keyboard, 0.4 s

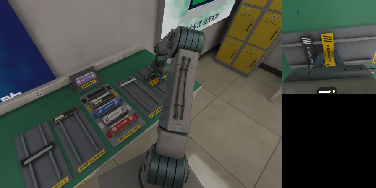R 119 651 705, 1 100 0, 64 0 -77, 34. Base. Camera 674, 0 76 65, 100 0 0

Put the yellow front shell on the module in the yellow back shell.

> a16 r32 s8 x9
